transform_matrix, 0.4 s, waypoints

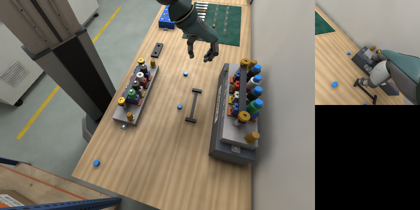R 492 275 152, -1 0 -100, 86 50 0, 33, tips 15 23 125, 21 70 125, 4 71 126. Base. Camera 679 -115 524, -37 34 -86, 73 68 -5
matrix: -0.504 0.864 -0.007 0.492 0.864 0.504 0.003 0.275 0.006 -0.005 -1.000 0.152; gripper: 0.033; thumb: 0.015 0.023 0.125; index: 0.021 0.070 0.125; middle: 0.004 0.071 0.126
base: 0.000 0.000 0.000

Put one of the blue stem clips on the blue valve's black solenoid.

matrix: -0.593 0.805 -0.002 0.529 0.805 0.593 0.003 0.365 0.004 0.000 -1.000 0.145; index: 0.021 0.071 0.125
